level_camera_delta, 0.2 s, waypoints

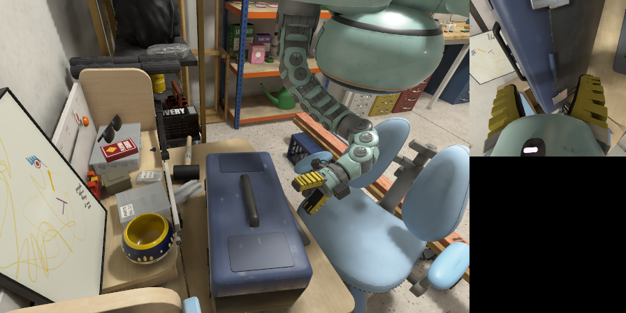R 205 483 432, -81 47 -36, 48 88 5, 76. Camera 649, 4 63 78, 100 -6 0

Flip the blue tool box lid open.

R464505490497502522490
